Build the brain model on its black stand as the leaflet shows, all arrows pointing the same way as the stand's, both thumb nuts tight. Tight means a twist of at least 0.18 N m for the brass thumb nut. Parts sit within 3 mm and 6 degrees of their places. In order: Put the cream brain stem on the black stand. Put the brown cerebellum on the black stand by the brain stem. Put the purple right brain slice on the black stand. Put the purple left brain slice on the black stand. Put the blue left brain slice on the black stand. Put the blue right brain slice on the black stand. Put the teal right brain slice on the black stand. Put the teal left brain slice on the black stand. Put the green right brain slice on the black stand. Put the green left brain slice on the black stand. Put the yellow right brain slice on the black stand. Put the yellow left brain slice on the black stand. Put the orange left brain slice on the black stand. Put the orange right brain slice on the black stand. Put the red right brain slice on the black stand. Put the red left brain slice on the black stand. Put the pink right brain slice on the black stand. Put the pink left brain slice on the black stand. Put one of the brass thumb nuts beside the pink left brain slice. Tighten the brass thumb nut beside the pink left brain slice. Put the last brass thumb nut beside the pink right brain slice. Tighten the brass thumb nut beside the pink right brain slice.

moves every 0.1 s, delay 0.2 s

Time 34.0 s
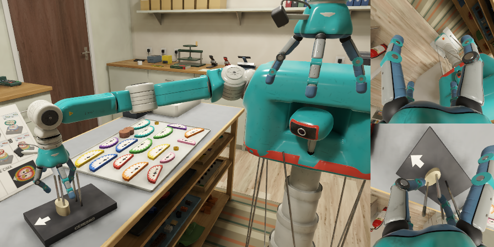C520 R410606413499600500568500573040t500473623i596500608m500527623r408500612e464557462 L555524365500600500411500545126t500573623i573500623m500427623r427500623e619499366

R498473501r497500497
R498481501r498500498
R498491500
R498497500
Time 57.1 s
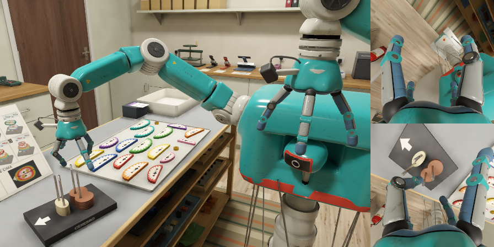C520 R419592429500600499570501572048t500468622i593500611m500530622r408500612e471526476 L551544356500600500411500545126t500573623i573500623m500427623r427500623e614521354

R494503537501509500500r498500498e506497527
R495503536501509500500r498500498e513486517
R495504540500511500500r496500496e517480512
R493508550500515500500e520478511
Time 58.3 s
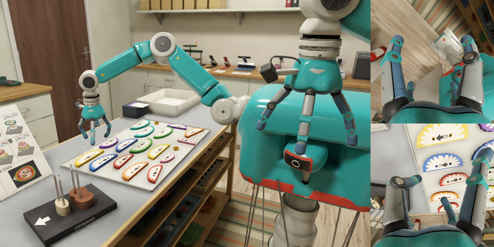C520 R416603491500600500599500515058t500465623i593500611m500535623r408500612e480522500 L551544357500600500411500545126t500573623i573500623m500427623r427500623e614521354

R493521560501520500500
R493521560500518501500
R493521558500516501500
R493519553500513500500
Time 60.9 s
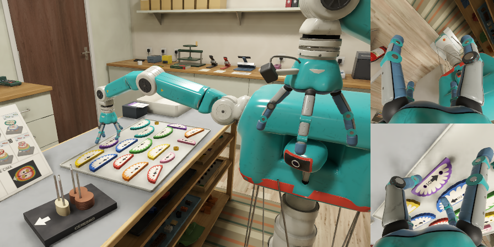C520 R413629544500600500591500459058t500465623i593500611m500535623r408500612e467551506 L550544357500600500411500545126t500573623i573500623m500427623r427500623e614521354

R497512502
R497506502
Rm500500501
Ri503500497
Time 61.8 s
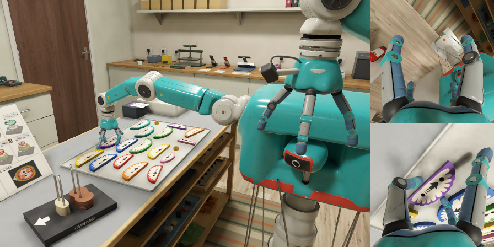C520 R413635545500600500591500458049t500470623i593500611m500532623r408500612e466557506 L551544356500600500411500545126t500573623i573500623m500427623r427500623e614521354

Ri495500503m500458470r504500503
Rt500533480i495500503m500458470r504500503
Rt500532480i494500504r504500503
Ri494500503r504500503
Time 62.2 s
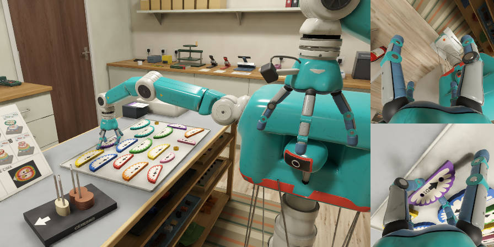C520 R413635544500600499591500458040t500473622i589500615m500527621r410500614e466557506 L551544357500600500411500545126t500573623i573500623m500427623r427500623e614521354

Ri494500503
Ri494500503
R498496504i495500503
R498485504
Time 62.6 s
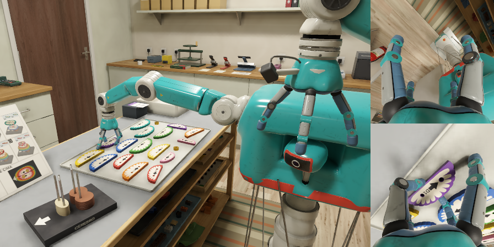C520 R413635544499600499591500458040t500474621i582500619m500527621r412500615e466556506 L551544357500600500411500545126t500573623i573500623m500427623r427500623e614521354

R497473495501498500500i496500502r503500502
R497464482501494500500
R498466467500485499500
R498473455500475499500
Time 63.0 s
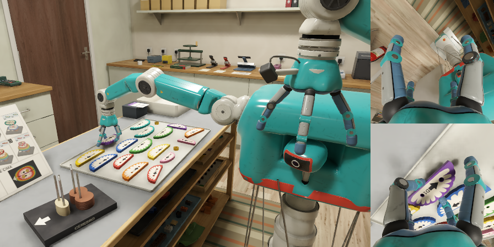C520 R413629543500600500591500459040t500474621i577500621m500527621r415500617e467551506 L550544357500600500411500545126t500573623i573500623m500427623r427500623e614521354

R497479448500468499500
R497481447500464499500
R498483451500463499500
R498485454500463500500
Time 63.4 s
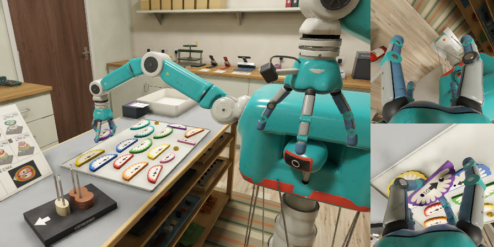C520 R412616525500600500600500492040t500474621i575500622m500527621r417500619e473535505 L551544357500600500411500545126t500573623i573500623m500427623r427500623e614521354

R498486456500463500500
R499486457500462499500
R499486458500462499500
R498487459500463499500
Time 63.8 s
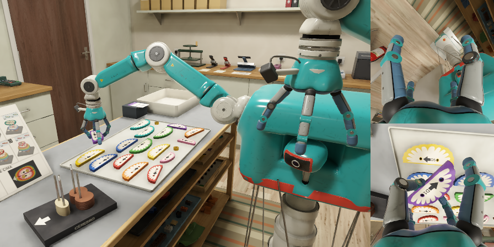C520 R411609503500600500588500547040t500474621i575500622m500527621r417500619e476529504 L551544357500600500411500545126t500573623i573500623m500427623r427500623e614521354

R498488460500463500500
R498488459500463500500
R498488458500463499500
R498489457499463499500
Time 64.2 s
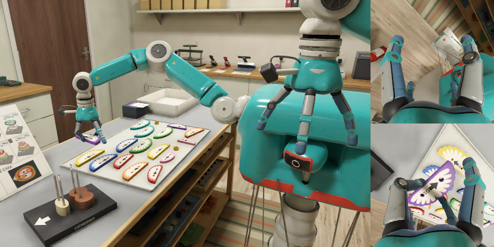C520 R410603485500600500549500587040t500474621i575500622m500527621r417500619e475529503 L550544357500600500411500545126t500573623i573500623m500427623r427500623e614521354

R498490455499463499500
R498491453500463500500
R498492450500463500500
R498493447500464499500
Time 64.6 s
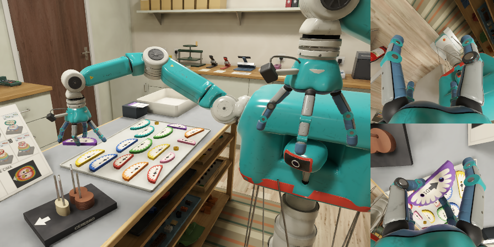C520 R409597466501600500494500600040t500474621i575500622m500527621r417500619e470536500 L550544357500600500411500545126t500573623i573500623m500427623r427500623e614521354

R497495448500468499500
R497497451500473500500
R498498460500480500500
R499499473500488500500
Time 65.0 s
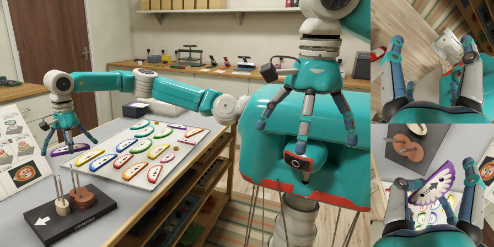C520 R407594443501600500444501583040t500474621i575500622m500527621r417500619e460553490 L550544357500600500411500545126t500573623i573500623m500427623r427500623e614521354

R499500486499494500500
hold
hold
R498500501500500500500
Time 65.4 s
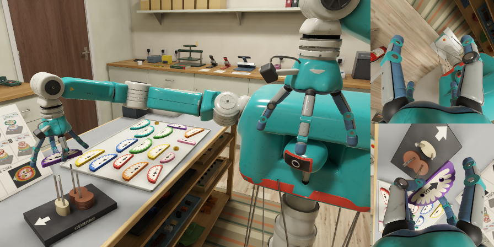C520 R407593430501600500428500569040t500474621i575500622m500527621r417500619e457559478 L550544356500600500411500545126t500573623i573500623m500427623r427500623e614521354

hold
hold
R499500501
hold
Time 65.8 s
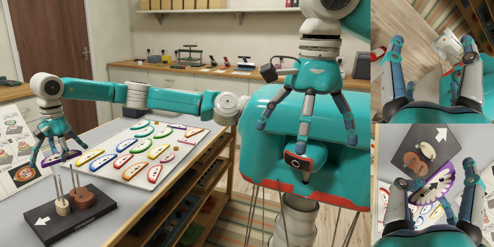C520 R407593429501600500427501569040t500474621i575500622m500527621r417500619e457559478 L550544356500600500411500545126t500573623i573500623m500427623r427500623e614521354

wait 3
R499499500
hold
hold
R499500500
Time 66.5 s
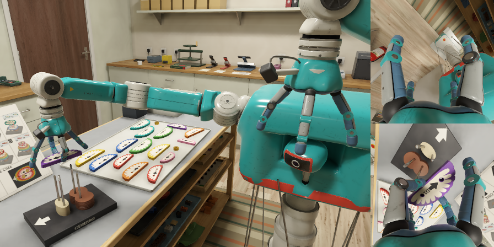C520 R407593429500600500427501569040t500474621i575500622m500527621r417500619e457559478 L550544357500600500411500545126t500573623i573500623m500427623r427500623e614521354

R503500494500499500500
R508500488
R509502487500499500500
R507503490500499500500
R503506495
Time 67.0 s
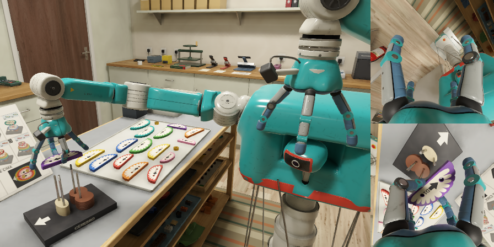C520 R409593426500600500427500568040t500474621i575500622m500527621r417500619e457559477 L550544357500600500411500545126t500573623i573500623m500427623r427500623e614521354

R500508499
R499509501
R499508501
R499507501
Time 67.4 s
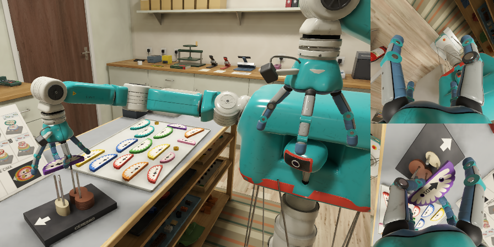C520 R411595423500600500426500568040t500474621i575500622m500527621r417500619e457560476 L550544356500600500411500545126t500573623i573500623m500427623r427500623e614521354

R499508501
R499508501
R499507501
hold
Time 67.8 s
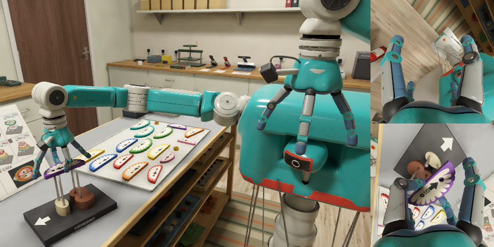C520 R411599423500600500426500568040t500474621i575500622m500527621r417500619e457561477 L550544357500600500411500545126t500573623i573500623m500427623r427500623e614521354

hold
R498500501
hold
R499502501
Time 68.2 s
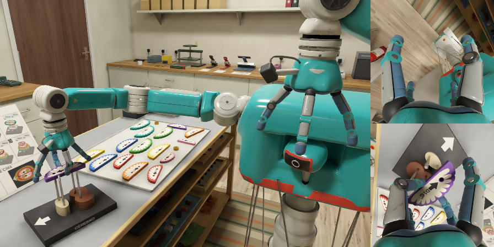C520 R411601423500600500426500568040t500474621i575500622m500527621r417500619e457562478 L550544357500600500411500545126t500573623i573500623m500427623r427500623e614521354

R499509501
R498518501
R499525500
R499527500
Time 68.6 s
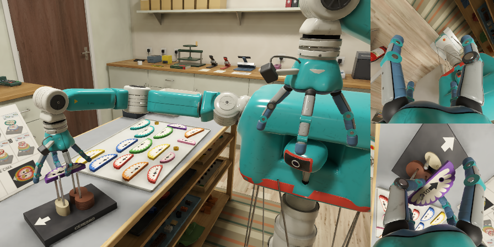C520 R411602423500600500426500568040t500474621i575500622m500527621r417500619e457562478 L550544356500600500411500545126t500573623i573500623m500427623r427500623e614521354

R498524501
R498518501t500525487m500465480
R499510500t500509497m500487496r499500500
Rt500499500m500501500
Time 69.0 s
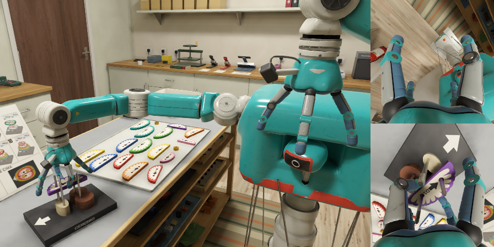C520 R411613423500600500426500568040t500474621i575500622m500527621r417500619e457566479 L550544357500600500411500545126t500573623i573500623m500427623r427500623e614521354

Rt500498500m500501500
Rt500497500m500502500
Rr501500501
Rt500498500
